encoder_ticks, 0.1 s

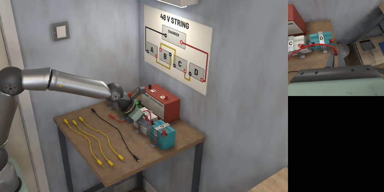R joints 43 19 24 95 -12 31 -8, 621 -250 957, 57 -21 -79, -16 -98 15, 11. Torso joints 333. Camera -4 -1161 1722, 48 73 -49, 83 -56 -1
2539,2259,2322,3128,1912,2397,1957,11,333

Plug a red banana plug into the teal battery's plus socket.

2525,2254,2299,3158,1930,2314,2037,0,333
